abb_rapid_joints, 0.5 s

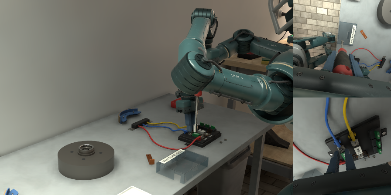R joints 103 3 -120 81 -58 66 79, 428 30 53, -19 5 -98, -25 -97 0, 16. L joints 129 64 -90 126 -54 108 151, 291 244 311, 0 0 -100, 99 -12 0, 34. Torso joints 347. Base. Camera -286 1294 652, 57 -76 -31, -80 -60 2
T_ROB_R: MoveAbsJ [103.0,3.4,-120.2,81.0,-58.1,65.6,78.8], vmax, fine, tool0;
T_ROB_R: g_MoveTo 16.0;
T_ROB_L: MoveAbsJ [128.8,64.0,-89.6,126.2,-54.3,107.5,150.7], vmax, fine, tool0;
T_ROB_L: g_MoveTo 33.6;
Set_torso [346.9];
Set_base [0.0,0.0,0.0];

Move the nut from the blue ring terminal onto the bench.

T_ROB_R: MoveAbsJ [102.2,3.3,-120.4,80.5,-58.3,65.3,78.4], vmax, fine, tool0;
T_ROB_R: g_MoveTo 0.0;
T_ROB_L: MoveAbsJ [128.8,64.0,-89.6,126.2,-54.3,107.6,150.7], vmax, fine, tool0;
T_ROB_L: g_MoveTo 0.0;
Set_base [0.0,0.3,0.0];
